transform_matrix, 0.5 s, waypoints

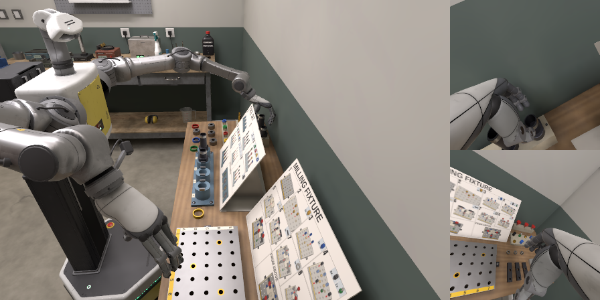R 412 -618 294, 0 0 -100, 81 -59 0, 104, tips 9 -10 133, 25 112 135, 7 113 135, -11 113 131. L 840 206 130, 6 -21 -98, -99 7 -8, 43, tips 14 -21 134, 25 -80 136, 7 -80 136, -11 -81 131. Base. Camera 524 -953 735, 8 83 -55, 100 -10 0
right matrix: 0.590 0.807 -0.001 0.412 0.807 -0.590 0.001 -0.618 0.000 -0.001 -1.000 0.294; gripper: 0.104; thumb: 0.009 -0.010 0.133; index: 0.025 0.112 0.135; middle: 0.007 0.113 0.135; ring: -0.011 0.113 0.131
left matrix: -0.081 -0.995 0.061 0.840 -0.975 0.066 -0.214 0.206 0.208 -0.077 -0.975 0.130; gripper: 0.043; thumb: 0.014 -0.021 0.134; index: 0.025 -0.080 0.136; middle: 0.007 -0.080 0.136; ring: -0.011 -0.081 0.131
base: 0.000 0.000 0.000

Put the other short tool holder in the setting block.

right matrix: 0.590 0.807 -0.001 0.413 0.807 -0.590 0.001 -0.618 0.000 -0.002 -1.000 0.294
left matrix: -0.080 -0.995 0.061 0.840 -0.974 0.065 -0.215 0.205 0.210 -0.077 -0.975 0.089
